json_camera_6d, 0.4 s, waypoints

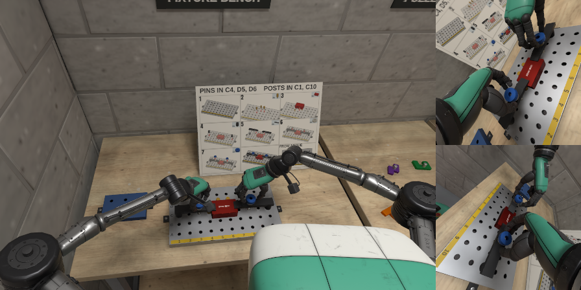R 116 182 940, -3 69 73, -99 5 -9, 39, tips 14 19 125, 24 74 126, 6 74 126, -10 40 66, -21 39 59. L -63 195 919, -4 69 72, -48 62 -62, 39, tips 15 -20 125, 24 -74 125, 7 -73 125, -10 -40 66, -22 -39 59. Base. Camera 888, 4 -70 -71
{"right": {"position": [0.116, 0.182, 0.940], "rotation": [0.098, 0.724, -0.682, -0.995, 0.052, -0.088], "gripper": 0.039, "thumb": [0.014, 0.019, 0.125], "index": [0.024, 0.074, 0.126], "middle": [0.006, 0.074, 0.126], "ring": [-0.010, 0.040, 0.066], "little": [-0.021, 0.039, 0.059]}, "left": {"position": [-0.063, 0.195, 0.919], "rotation": [0.878, 0.368, -0.306, -0.477, 0.619, -0.624], "gripper": 0.039, "thumb": [0.015, -0.020, 0.125], "index": [0.024, -0.074, 0.125], "middle": [0.007, -0.073, 0.125], "ring": [-0.010, -0.040, 0.066], "little": [-0.022, -0.039, 0.059]}, "base": [0.000, 0.000, 0.000]}

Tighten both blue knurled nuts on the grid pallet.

{"right": {"position": [0.114, 0.185, 0.940], "rotation": [0.809, 0.444, -0.386, -0.587, 0.570, -0.574], "gripper": 0.040, "thumb": [0.015, 0.019, 0.125], "index": [0.023, 0.073, 0.126], "middle": [0.006, 0.074, 0.126], "ring": [-0.010, 0.040, 0.066], "little": [-0.021, 0.039, 0.059]}, "left": {"position": [-0.064, 0.196, 0.919], "rotation": [0.877, 0.369, -0.307, -0.478, 0.616, -0.625], "gripper": 0.039, "thumb": [0.014, -0.019, 0.125], "index": [0.024, -0.074, 0.125], "middle": [0.007, -0.073, 0.125], "ring": [-0.010, -0.040, 0.066], "little": [-0.021, -0.039, 0.059]}, "base": [0.000, 0.000, 0.000]}
